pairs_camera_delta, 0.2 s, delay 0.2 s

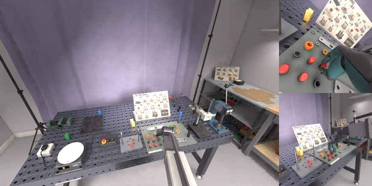R 174 407 1006, 0 89 47, -9 -46 88, 11, tips 15 35 121, 23 61 122, 6 61 123, -8 30 73, -17 31 64. Base. Camera 1720, 0 -88 -47

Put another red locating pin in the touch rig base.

position x=+0 y=-7 z=-3 grip=-11 thumb thumb_x=+0 thumb_y=+9 thumb_z=-3 index index_x=-1 index_y=-3 index_z=-1 middle middle_x=+0 middle_y=-6 middle_z=-2 ring ring_x=+0 ring_y=-2 ring_z=-6 little little_x=+1 little_y=-1 little_z=-5
